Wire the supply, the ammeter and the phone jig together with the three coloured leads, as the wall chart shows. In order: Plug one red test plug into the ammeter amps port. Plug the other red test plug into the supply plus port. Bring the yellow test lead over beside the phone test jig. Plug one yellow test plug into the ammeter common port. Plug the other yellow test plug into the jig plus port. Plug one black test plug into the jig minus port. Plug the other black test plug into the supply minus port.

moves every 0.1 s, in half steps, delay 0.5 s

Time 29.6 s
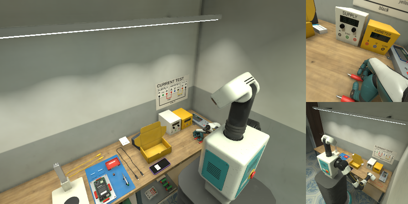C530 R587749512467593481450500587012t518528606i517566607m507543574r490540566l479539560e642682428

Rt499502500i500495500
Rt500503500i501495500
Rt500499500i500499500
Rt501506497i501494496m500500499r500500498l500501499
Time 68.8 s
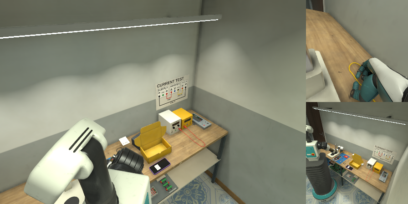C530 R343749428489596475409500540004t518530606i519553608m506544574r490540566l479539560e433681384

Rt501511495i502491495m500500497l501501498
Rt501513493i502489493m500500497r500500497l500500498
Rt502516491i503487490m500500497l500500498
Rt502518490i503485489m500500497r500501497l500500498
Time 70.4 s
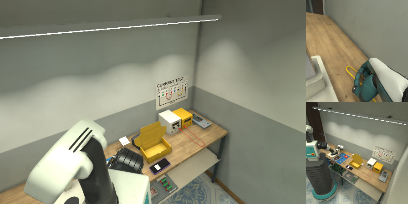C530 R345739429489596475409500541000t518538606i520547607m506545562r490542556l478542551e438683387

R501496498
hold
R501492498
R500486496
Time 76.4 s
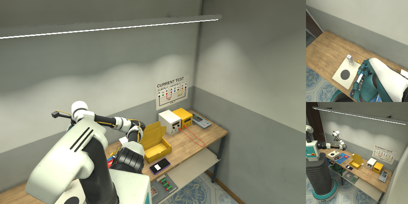C530 R382650398495580441440545566013t517527606i518567608m506544572r490540564l479539558e467643424

R519604526519528500500
R521600527519528500500t500501500i500499500
R521598527521528501500
R519600526521528501500
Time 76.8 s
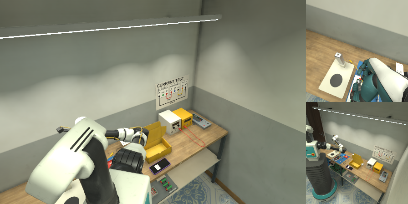C530 R383672402486587453455537581014t517526606i517567608m506543574r491540566l479539560e473653420

R513606524521528501500
R507608523521530501500
R499612518521530501500
R492614514521530504500
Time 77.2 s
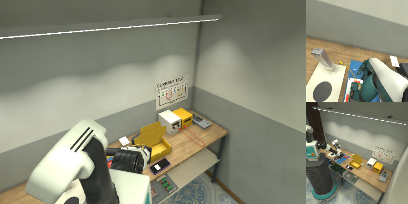C530 R387695409477592469474525593012t517527606i517566608m506543574r491540566l479539560e478680401

R486600508518528504500
R485582505517522503500
R486556503512516503500
R492536502506510501500
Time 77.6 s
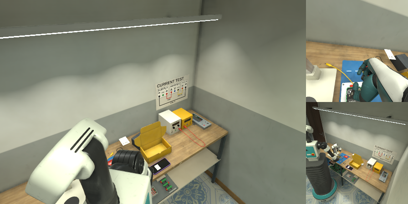C530 R389717415472595486493512599012t517528606i518566608m506543574r491540566l479539560e478695377

R496516500503506502500
hold
hold
hold
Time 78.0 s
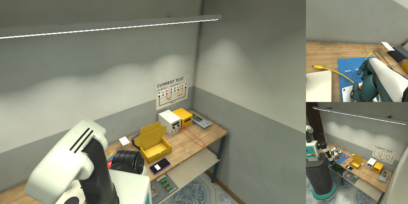C530 R387734417470595501508501600012t517528606i518566608m506543574r491540566l479539560e474700363

hold
hold
hold
hold
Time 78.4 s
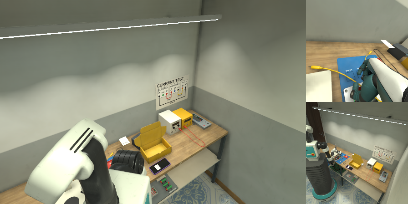C530 R386736417469595503511500599012t517528606i518566608m506543574r491540566l479539560e474700361

R493504500
R486514503
R476526504
R473534507
R476534504
R485528502
R494522499
R497518498
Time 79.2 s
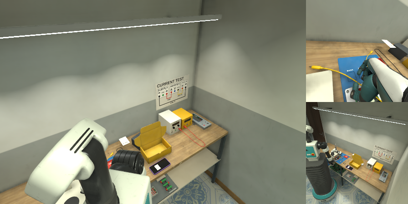C530 R385738418469595503511500599012t517528606i518566608m506543574r491540566l479539560e472700361

R498510499
hold
hold
hold
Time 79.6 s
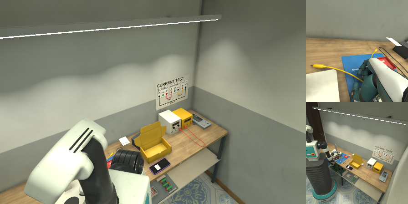C530 R380746419469595503511500599012t517528606i518566608m506543574r491540566l479539560e467700360

hold
Rt500504500i500495500
hold
Rt500504500i500495500
Ri501495500
Rt500502500i501495500
Rt500502500i501495500
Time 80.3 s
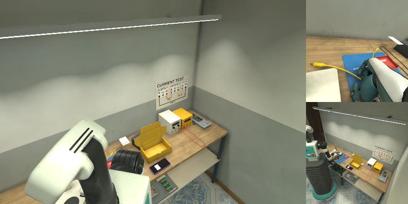C530 R380747419469595503511500599012t517528606i518566608m506543574r491540566l479539560e467700360

Rt500503500i500495500
Rt500504500i500495500
Rt500504500i501495499
Ri501495499
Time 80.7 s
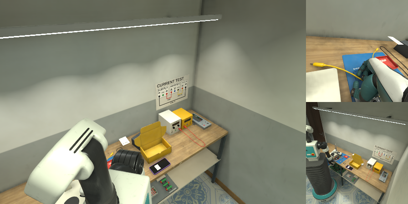C530 R380747419469595503511500599004t518532606i518559608m506543574r491540566l479539560e467700360

Rt500503500i501495499
Rt500504500
Rt500500499i500499499
Rt500508495i501492494m500500499r499500498l500500499
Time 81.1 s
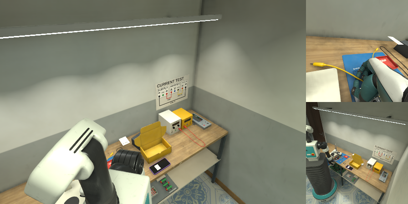C530 R380747419469595503511500599000t518535607i519553608m507543574r491540566l479539560e467700360

Rt502514491i503486490m500500497r500500497l500500497
Rt501515492i502486490r500500497l501500497
Rt501515492m500500497r500500497
Rm500500497r500500497l501501497
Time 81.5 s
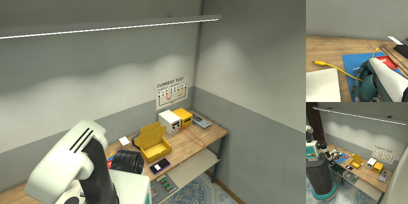C530 R380747419469595503511500599000t518537608i519552609m506543574r491540566l479539560e467700360

Ri503486490m500500497r500500497
Rt501515491m500500497r500500497l500500498
Rt501516491m500500497r500500497l500500498
R499492497i503485489m500500497l500500498
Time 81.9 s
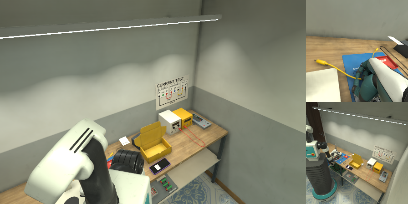C530 R380747419469595503511500599000t519538606i520550607m507543571r490540564l479539557e467700360

R499486497503498499500t501516490m500500497r500501498l500501498
R499472497505498499500
R499460497508496498500t501517490i503484488m500501498l500501499
R498448499511496497500r499501499l500501499
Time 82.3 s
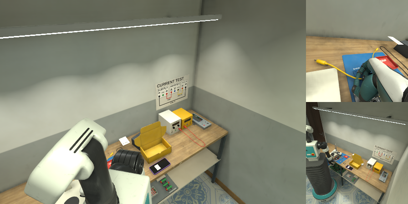C530 R380747419469595503511500599000t519538606i519550607m507543567r490540560l479540554e467700360

R500444500511496497500m500501499
R501436505511496497500t501518489r499501499
R503430511512494496500i504483487r500502499
R502418515512494496500
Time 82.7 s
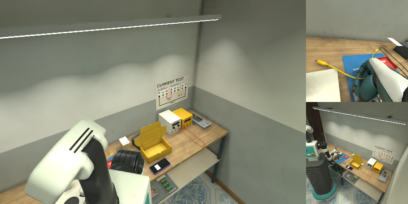C530 R380744419469595505510498600000t519538606i520550607m507543564r491541557l479541552e467700360

R504406516513494494500
R503394518513496494500
R505388519516496493500
R504386524516496493500
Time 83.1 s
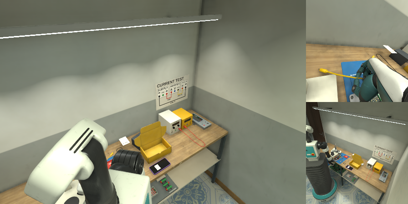C530 R380735419471595510507491599000t519539606i520550607m507545563r490542557l478542551e467700360

R507386527516498493500
R506386532514498492500
R509386536514500492500
R509388536514500492500
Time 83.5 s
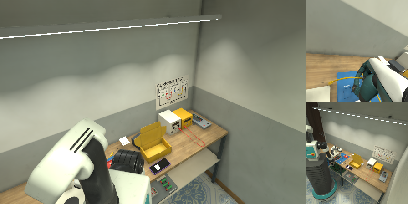C530 R381717423474595518503482598000t519539605i519550607m507545563r490543556l478542551e466699364

R509390536513500494500
R509388536515500495500
R509388536518500494500
R507386530518500494500
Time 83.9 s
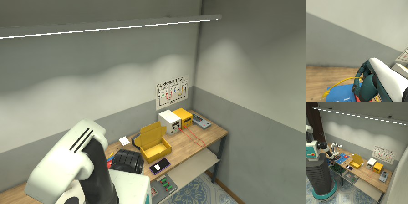C530 R383692430478593528499471596000t519539605i519550607m507545563r490543556l478542551e459695376

R505386522518502494500
R501386510516502496500
R498392496515502498500
R493398484513500498500
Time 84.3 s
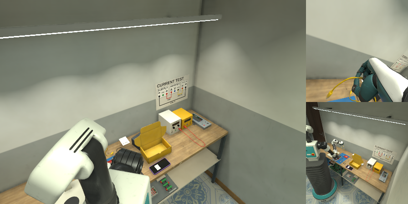C530 R385671439482591537498462593000t519539605i519550607m507545563r490543556l478542551e453687388

R491402476513498498500
R490408466510494499500
R489416456505494499500
R485426444503494499500
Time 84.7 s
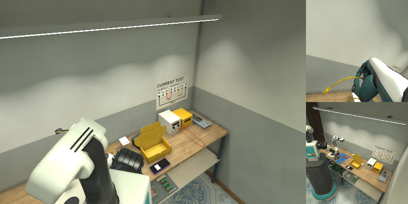C530 R386649443485587547497452588000t519539605i519550607m507545563r490543556l478542551e441680392

R480434432502494501500
R480444429500494500500
R482452433500494500500
R485464440497494501500
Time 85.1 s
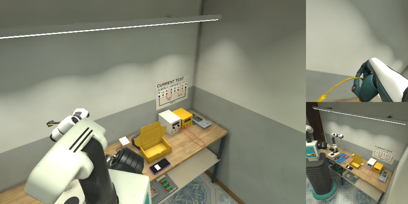C530 R384633440485584552495446584000t519539605i519550607m507545563r490543556l478542551e428675388

R487472445496494502500
R487480448495494501500
R488486451496494500500
R490490459496494500500
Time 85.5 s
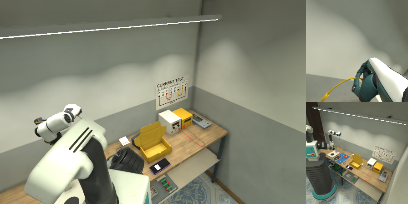C530 R380619426483583552491446584000t519539605i519550607m507545563r490543556l478542551e407666370

R493494470
R497496482497496501500
hold
hold
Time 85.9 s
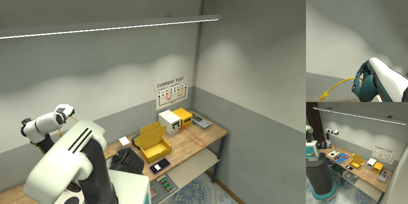C530 R377614416480585549488448585000t519539605i519550607m507545563r490543556l478542551e401661358

hold
hold
hold
R504494493
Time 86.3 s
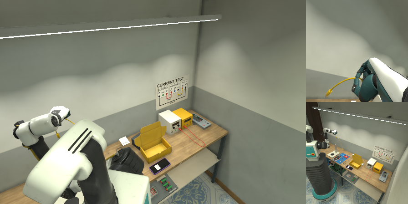C530 R375614411479586547486450585000t519539605i519550607m507545563r490543556l478542551e399660354

hold
hold
hold
hold
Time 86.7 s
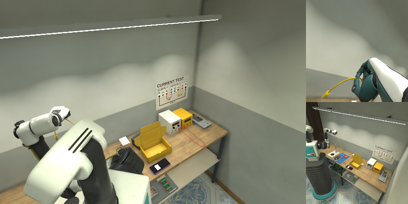C530 R375614411478586547485450585000t519539605i519550607m507545563r490543556l478542551e399660354

hold
hold
hold
hold
